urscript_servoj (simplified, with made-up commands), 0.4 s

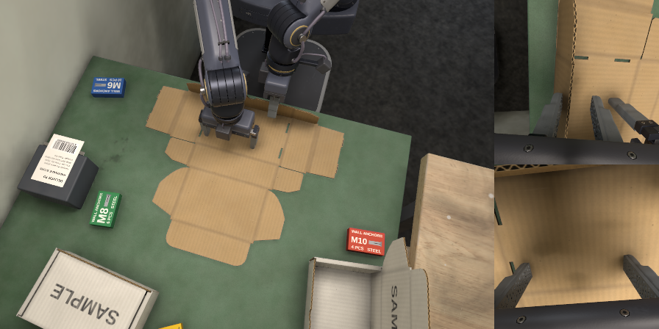R joints -24 66 -6 53 -14 69 27, 605 -2 815, 0 0 -100, 1 100 0, 110. L joints -15 37 7 97 -41 46 -42, 519 85 865, 25 1 -97, 97 2 25, 33. Torso joints 428. Base. Camera 961 142 1629, -34 -9 -93, -28 96 1
right: servoj([-0.4130, 1.1516, -0.1118, 0.9253, -0.2419, 1.1995, 0.4724])
right: rq_move(1)
left: servoj([-0.2571, 0.6426, 0.1272, 1.6953, -0.7138, 0.8108, -0.7381])
left: rq_move(178)
set_torso([0.428])
set_base([0.000, 0.000, 0.0000])

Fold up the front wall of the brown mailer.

right: servoj([-0.4049, 1.1614, -0.1091, 0.9356, -0.2435, 1.1830, 0.4585])
right: rq_move(0)
left: servoj([-0.1780, 0.7302, 0.1993, 1.5646, -0.5393, 1.0466, -0.8966])
left: rq_move(196)
set_torso([0.427])
